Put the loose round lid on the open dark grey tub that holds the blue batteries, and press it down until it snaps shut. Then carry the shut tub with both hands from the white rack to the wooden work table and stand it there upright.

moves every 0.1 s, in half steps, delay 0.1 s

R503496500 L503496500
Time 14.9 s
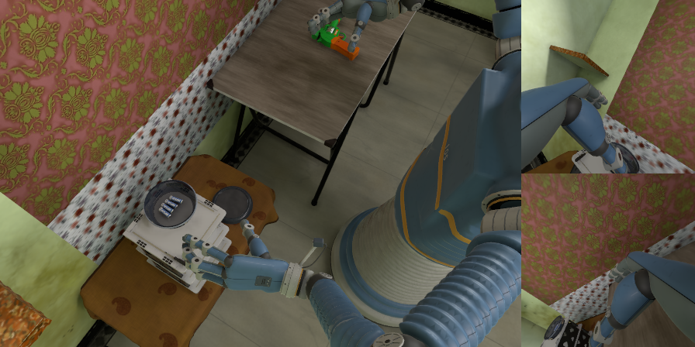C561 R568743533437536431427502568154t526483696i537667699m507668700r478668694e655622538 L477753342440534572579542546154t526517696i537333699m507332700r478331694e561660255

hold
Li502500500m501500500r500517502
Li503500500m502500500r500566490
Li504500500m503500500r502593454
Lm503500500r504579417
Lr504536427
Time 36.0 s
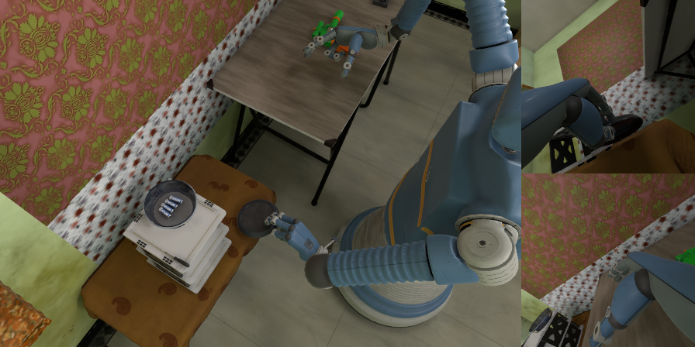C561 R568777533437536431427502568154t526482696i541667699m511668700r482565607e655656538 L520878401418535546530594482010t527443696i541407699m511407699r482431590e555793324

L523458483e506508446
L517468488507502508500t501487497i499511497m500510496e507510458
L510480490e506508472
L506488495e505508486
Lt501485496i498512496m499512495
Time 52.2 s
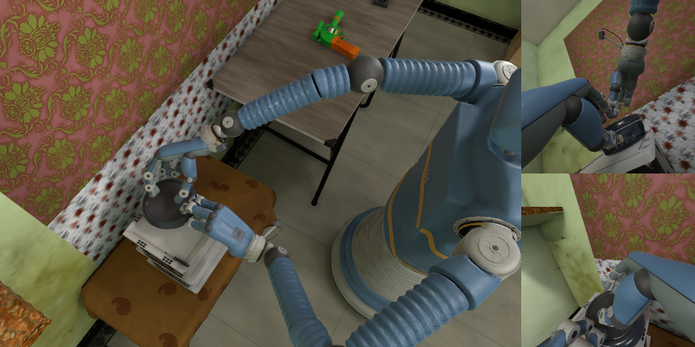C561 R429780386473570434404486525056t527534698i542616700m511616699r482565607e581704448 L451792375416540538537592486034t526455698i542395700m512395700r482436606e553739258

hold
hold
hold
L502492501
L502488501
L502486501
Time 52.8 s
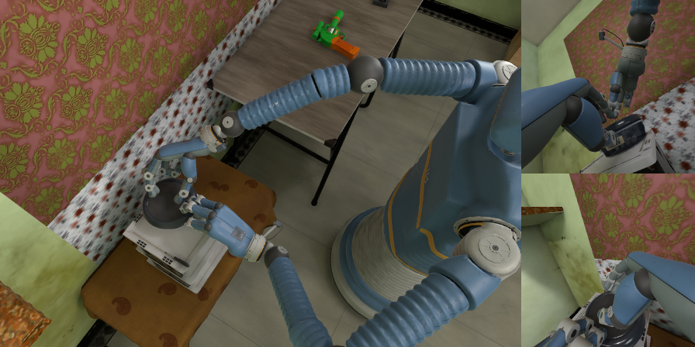C561 R429780386473570434404486525056t527534698i542616700m511616699r482565607e581704447 L451791375416539538537592486034t526455698i542395700m512395700r482436606e553738258

L502486501
hold
hold
hold
hold
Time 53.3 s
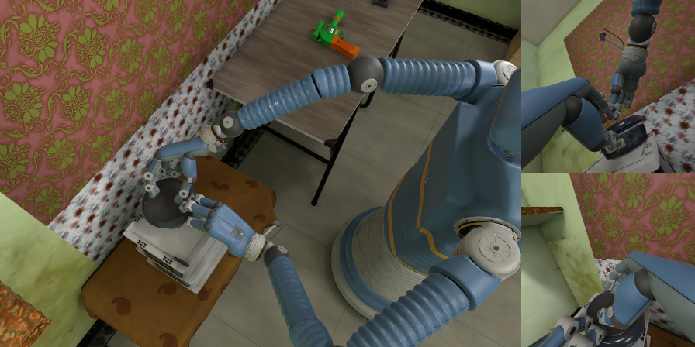C561 R429780386473570434404486525056t527534698i542616700m511616699r482565607e581704447 L450790375416539538537592486034t526455698i542395700m512395700r482436606e553738258

L504500501
L506506499e498514506
L506512499e498516506
L507512498
L515510497
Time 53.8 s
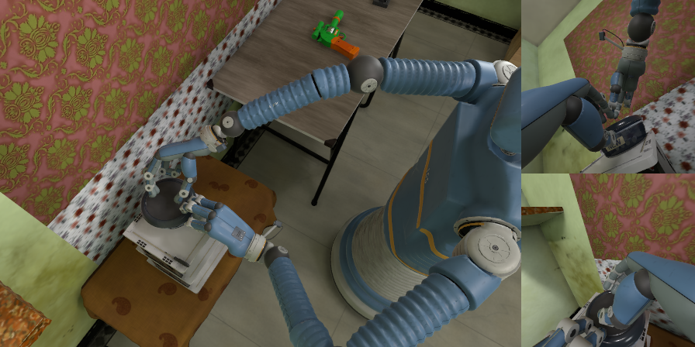C561 R429780386473570434404486525056t527534698i542616700m511616699r482565607e581704447 L451792375416539538537592486034t526455698i542395700m512395700r482436606e554739257

L525506491
L533500487
L535496487
L531494489
L523494493
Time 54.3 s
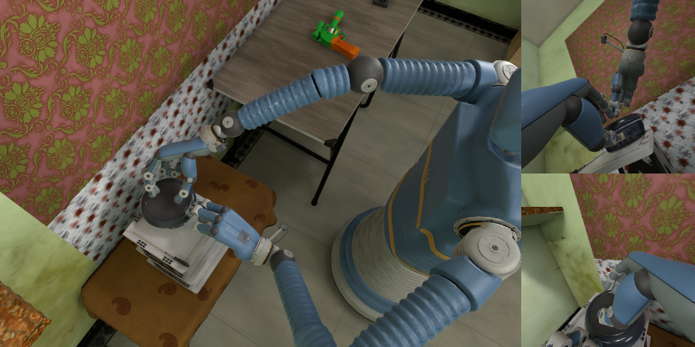C561 R429780386473570434404486525056t527534698i542616700m511616699r482565607e581704448 L457793372416539538537592486034t526455698i542395700m512395700r482436606e556739254

L514496495
hold
R509498505 L504496501
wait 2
R508496506
R508500506
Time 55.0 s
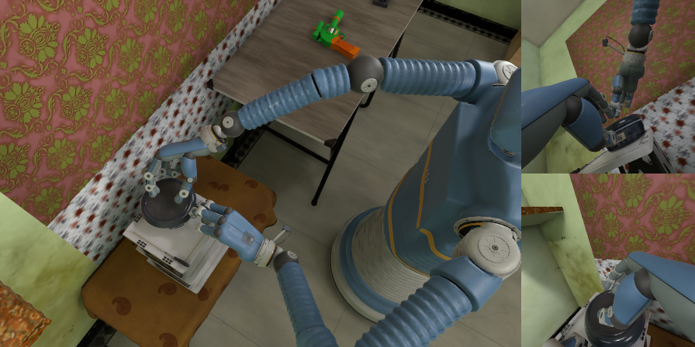C561 R429780386473570434404486525056t527534698i542616700m511616699r482565607e581704448 L458793372416539538537592486034t526455698i542395700m512395700r482436606e557739253

R505508506
R502520507
R501528506
R502530504
R505520504
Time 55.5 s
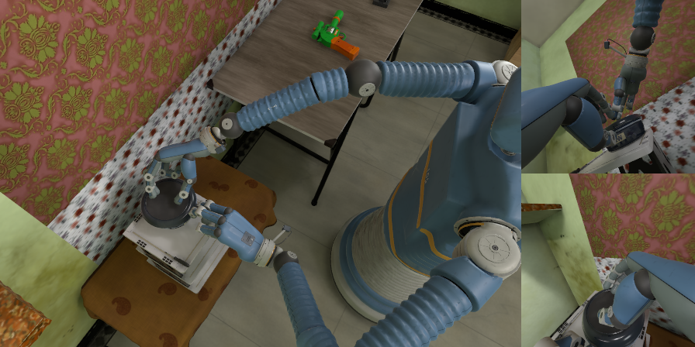C561 R428784386473570434404487525056t527534698i542616700m511616699r482565607e580709447 L458793372416539538537592486034t526455698i542395700m512395700r482436606e557739253

R508514506
R509508505
R511508506
R512508504t498500500e499526502
R516506502t497499500
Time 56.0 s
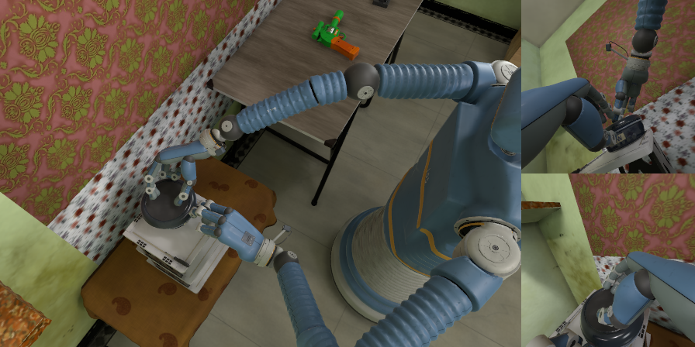C561 R428786386473570434404487525056t529535698i542616700m511616699r482565607e580711447 L458793372416539538537592486034t526455698i542395700m512395700r482436606e557739254

R516506502t496499500
R516504502t495498501
hold
R512504501t494496501
hold
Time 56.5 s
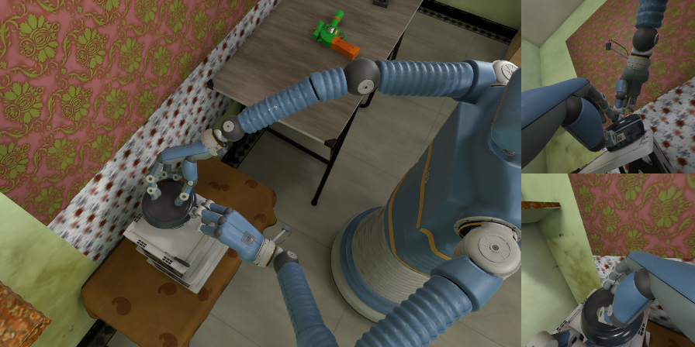C561 R429786386473570434404487525054t528537698i542616700m511616699r482565607e580709450 L458793372416539538537592486034t526455698i542395700m512395700r482436606e557739254

Rt493495500
Rt493494500
L502496501
Rt493494500 L499498504500500503500
Rt493494500 L495500506501500506500
Rt492494500 L487502510501500511500
L482504514503500515500
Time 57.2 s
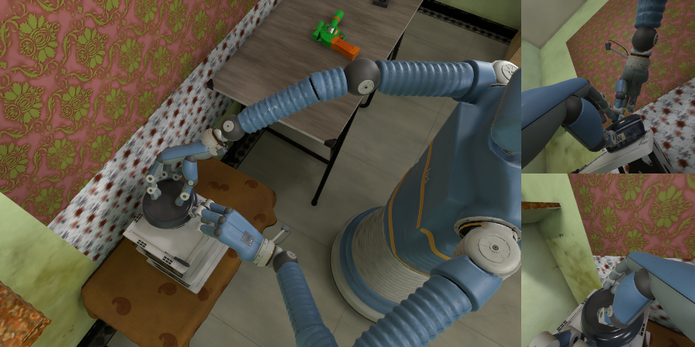C561 R429786386473570434404487526056t527534698i542616700m511616699r482565607e580709450 L457793372415537538534593486034t526455698i542395700m512395700r482436606e555740255

L478506516503502515500
L478506516503502512500e481528534
Rt492494500 L480500512
L484498511
R512508501 L489496507
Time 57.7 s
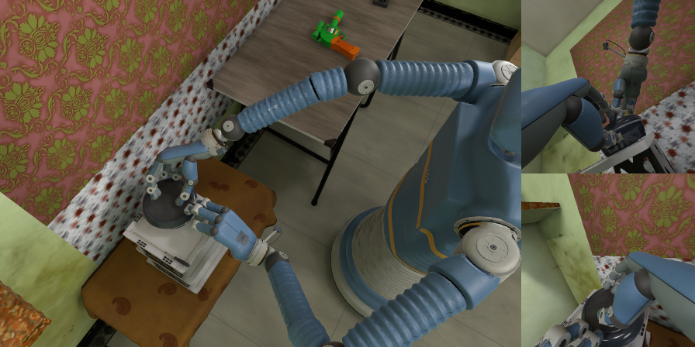C561 R429786386473570434404487526056t527534698i542616700m511616699r482565607e580709449 L452794375413529540526596488034t526455698i542395700m512395700r482436606e552744261

R513510503 L492494507
R513510503
R513508503t495497500
Rt496497500
hold
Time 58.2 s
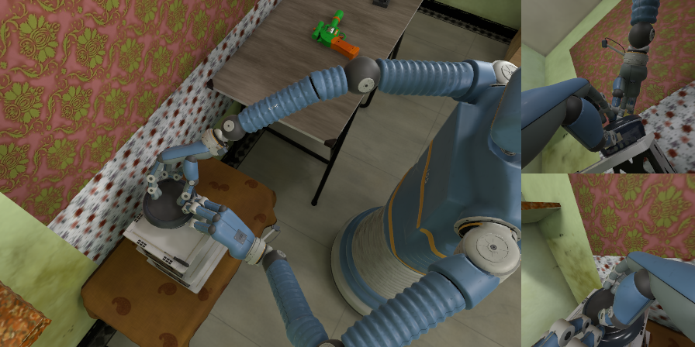C561 R430786386473570434404487525056t525534698i542616700m511616699r482565607e580708450 L451794376413530540527596488035t526456698i542395700m512395700r482436606e552744262

Rt496496500
hold
Rt496496500
Lt500499501
R510508503t497496500 L499496502
Rt497496501 Lt501498500
R512508501t497495501
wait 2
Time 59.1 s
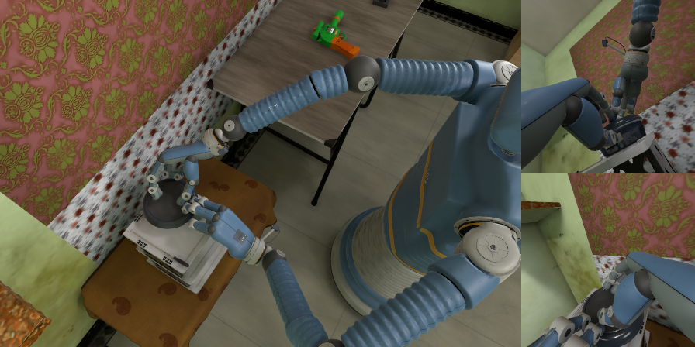C561 R430786387473570434404487525056t526534698i542616700m511616699r482565607e580708451 L451794376413530540527596488034t526455698i542395700m512395700r482436606e552744262

hold
R511512499
R511516499
R513520500
R511526499
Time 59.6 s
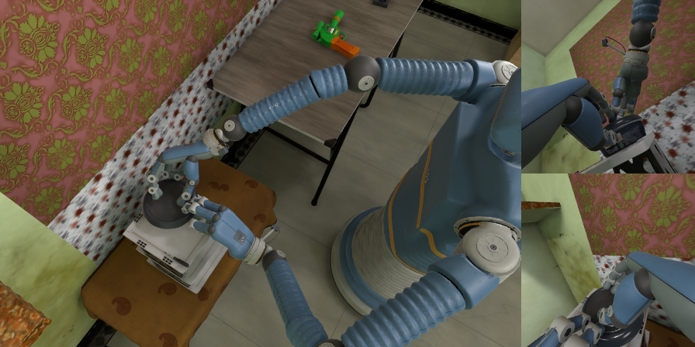C561 R430786387473570434404487525056t527535698i542616700m511616699r482565607e580708452 L451794376413530539527596488034t526455698i542395700m512395700r482436606e552744262

R511530499t495494500
R510534497502500501500t493493500
R511536496 Lt500498499
R511540496t491493500m499499501
hold
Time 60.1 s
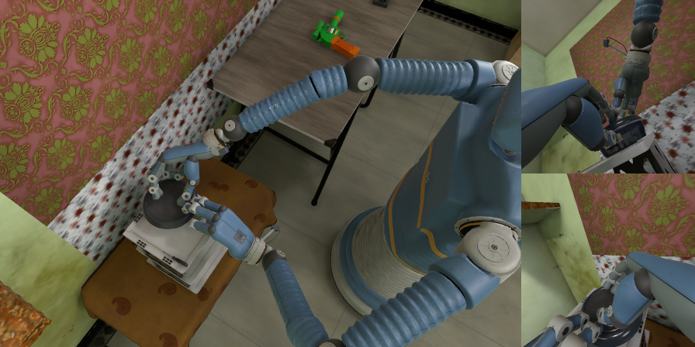C561 R430787387472569433404486526056t530535698i542616700m512616699r482565607e579710452 L451794376413529540527596488034t526455698i542395700m512395700r482436606e552744262

Rt490493500m498500501
Rt489493500
Rt488493500m498500501
Li499500500
Rt487493500
R513540493m498500501
R513544493t486493500
Rt485493500 Lt500499500i501500500
hold
R511540493t484493500
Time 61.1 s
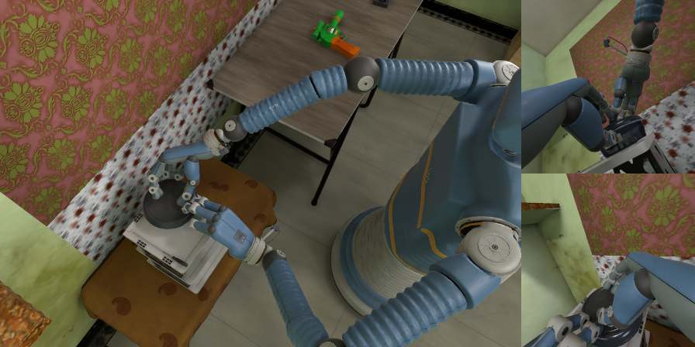C561 R430787387472569433404486526056t529534698i542616700m511616699r482565607e579710452 L451794376413529540527596488034t526455698i542395700m512395700r482436606e551744262

R511530493
R509510495t483493500
R508484496m498501502 Lt500499501
R507466498t484493500 Lt500500501
R507454501m501500500
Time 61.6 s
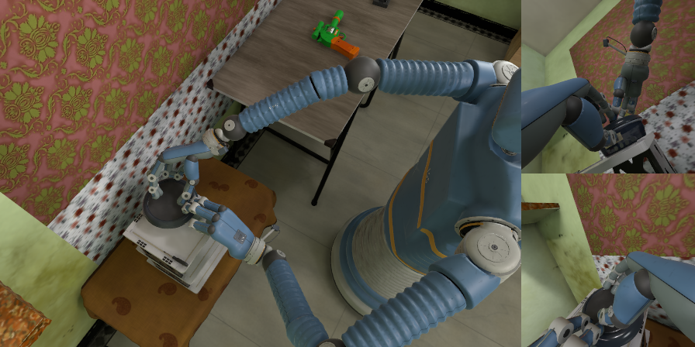C561 R430785386473569433404488526058t519532698i542616700m509616701r482565607e580708450 L450794376413530540527595488033t527454698i542395700m512395700r482436606e552744262

R509458505t493495500 Lt500501500
R508468506t506502500
Rt512505500m501500499
Rt512506500
Rt507504500
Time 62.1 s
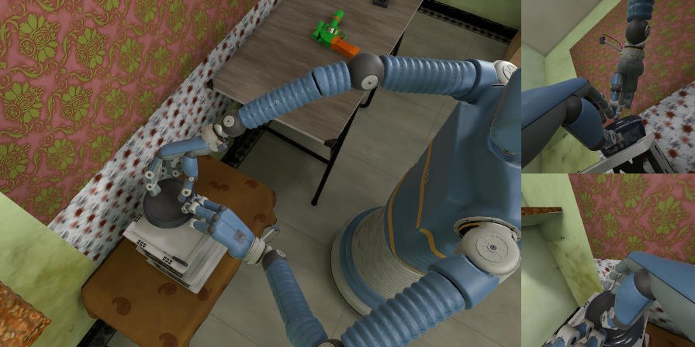C561 R430780387473570434404486525059t521531698i542616700m511616700r482565607e581703449 L451794376413529540527596488034t527455698i542395700m512395700r482436606e552744262

Rt503502500
hold
hold
R509496505 Lt500500499
R514496505
R514494505
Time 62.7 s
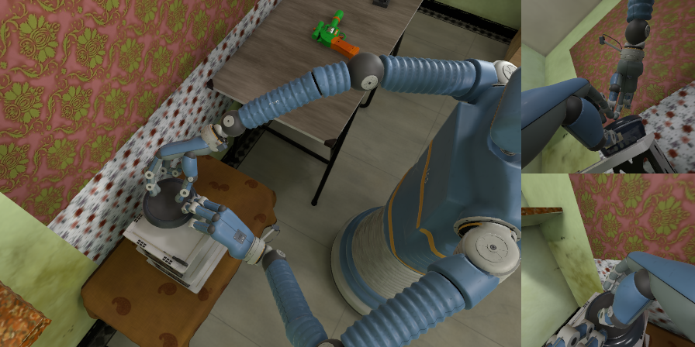C561 R430780386473570434404486525056t526534698i542616700m511616699r482565607e581703449 L451794376413529540527596488034t527455698i542395700m512395700r482436606e552744262

hold
hold
hold
hold
L507494501
L510490500t500500501
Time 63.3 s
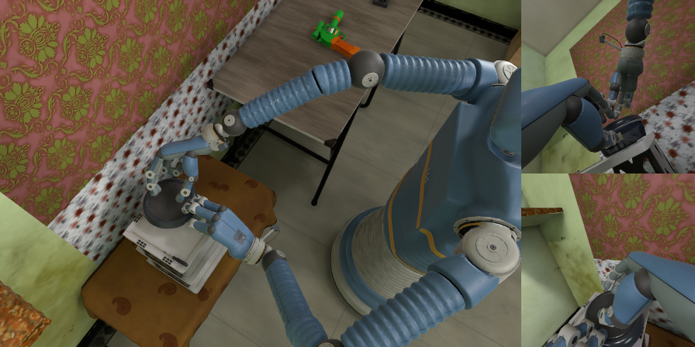C561 R430779387473570434404486525056t526534698i542616700m511616699r482565607e581702450 L451794376413529540527596488034t527455697i542395700m512395700r482436606e552744262

L510484500
L507482501
L504480501
L503480502
Lt500498499
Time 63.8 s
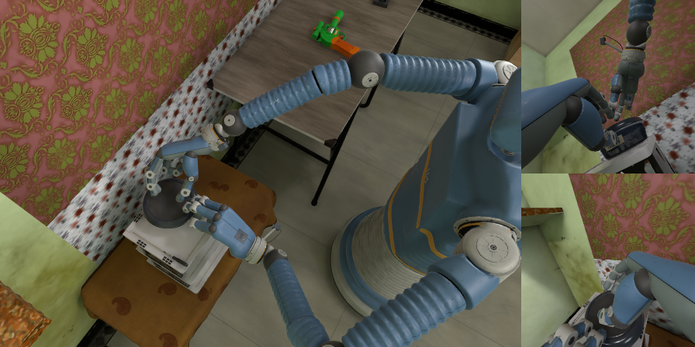C561 R430779387473570434404486525056t526534698i542616700m511616699r482565607e581702450 L452791376413530539527596488035t526457699i542395700m512395700r482436606e552743260

hold
Lt500498499
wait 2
R510498513497500500500t501492500i500508500m500509500e494524508 L503502500
R513496523t501483500i500517500m500517500e493520522 L506506499
R514494544493500499500t500476500i500523500m500523500e496516545 L512508497
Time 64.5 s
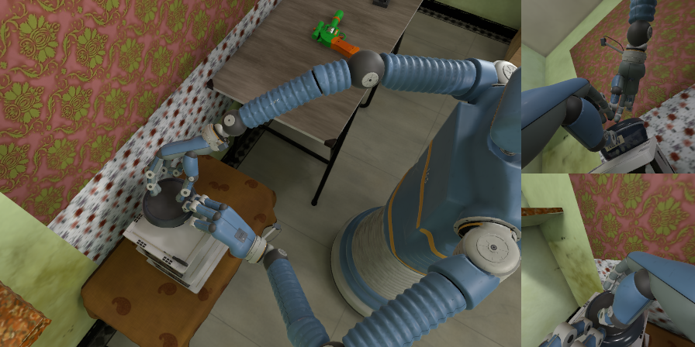C561 R431779387473570434404486525065t526530698i542620700m511621700r482565607e581702452 L452791376413529539527596488034t526455698i542395700m512395700r482436606e552743260

R519492560490500497500t500474500i500525500m500525500 L521504493
R523492584485498496500t500479500i500521500m500526500 L537494485
R527494599484498495500t501479500i500521501m500526500 L549480480498498496500
R527506615481498495500t500484499i500515500m500519500 L549462480497498490500
R526518619481496495500t500486498e500544594 L538448484497500485500t500500501e531468450
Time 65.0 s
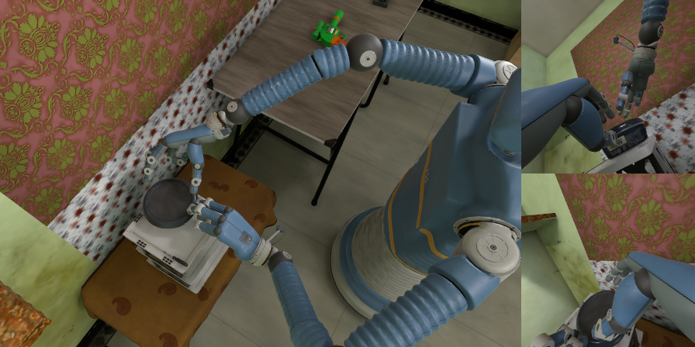C561 R434778401474565429404490526143t527492699i542660701m511662700r482565607e582700472 L458791373413530539528595487034t526455698i542395700m512395700r482436606e556741255

R522530616484498495500i500505498e502554582 L525450491497500485500
R519534606485498496500e501556564 L515462494497502488500
R515532588488498496500e500554543 L510476497
R513526571490498497500e499548527
R511516551 L504494501
